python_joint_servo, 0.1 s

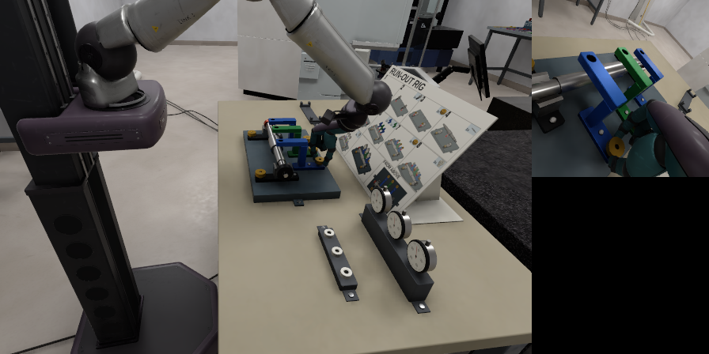R joints 23 63 15 69 17 72 -133, 566 -52 913, -1 0 -100, -34 94 0, 11, tips 12 28 125, 18 64 125, 7 44 76, -9 40 68, -21 39 61. Torso joints 775. Base. Camera 240 -740 1331, 20 81 -55, 98 -22 4
arm.servo_j([0.406, 1.102, 0.260, 1.201, 0.300, 1.249, -2.313])
arm.gripper.move(0.011)
arm.move_thumb(0.012, 0.028, 0.125)
arm.move_index(0.018, 0.064, 0.125)
arm.move_middle(0.007, 0.044, 0.076)
arm.move_ring(-0.009, 0.040, 0.068)
arm.move_little(-0.021, 0.039, 0.061)
torso.move(0.775)
base.move(0.000, 0.000, 0.000)

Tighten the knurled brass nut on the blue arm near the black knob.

arm.servo_j([0.407, 1.101, 0.260, 1.204, 0.300, 1.248, -2.313])
arm.gripper.move(0.000)
arm.move_thumb(0.018, 0.037, 0.121)
arm.move_index(0.017, 0.056, 0.122)
arm.move_middle(0.007, 0.044, 0.075)
